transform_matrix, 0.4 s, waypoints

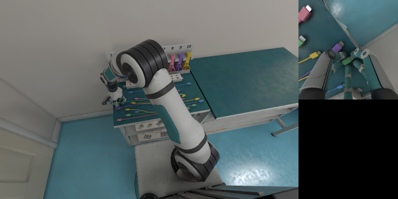R 524 313 15, 0 0 -100, 100 -2 0, 29, tips 0 -22 147, 23 -8 147, 13 18 147, -14 18 147, -26 -8 147. Base. Head -10 56. Camera 11 176 756, 55 -10 -83, -17 -99 0
matrix: 0.017 1.000 0.002 0.524 1.000 -0.017 0.005 0.313 0.005 0.002 -1.000 0.015; gripper: 0.029; thumb: 0.000 -0.022 0.147; index: 0.023 -0.008 0.147; middle: 0.013 0.018 0.147; ring: -0.014 0.018 0.147; little: -0.026 -0.008 0.147
base: 0.000 0.000 0.000
head: -0.172 0.973

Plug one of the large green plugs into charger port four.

matrix: 0.016 1.000 0.000 0.523 1.000 -0.016 -0.002 0.310 -0.002 0.000 -1.000 0.011; gripper: 0.002; thumb: 0.000 -0.014 0.147; index: 0.022 -0.007 0.147; middle: 0.008 0.011 0.147; ring: -0.009 0.011 0.147; little: -0.027 -0.008 0.147
